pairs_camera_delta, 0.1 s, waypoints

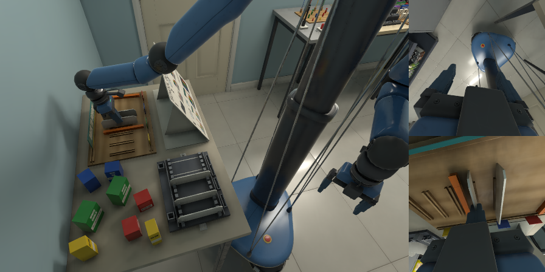R -377 -72 988, 24 58 78, -27 -73 62, 2. L 399 183 662, -3 66 76, -76 -50 41, 94. Base. Camera 762, 3 -65 -76

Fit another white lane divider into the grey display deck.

R: position x=-3 y=-17 z=-39 rotation rx=-2.6 ry=-7.8 rz=-4.8 grip=-2 | L: position x=+0 y=+0 z=+0 rotation rx=-0.3 ry=-0.1 rz=+0.1 | base forward=+0 left=+0 turn_left=+0.0
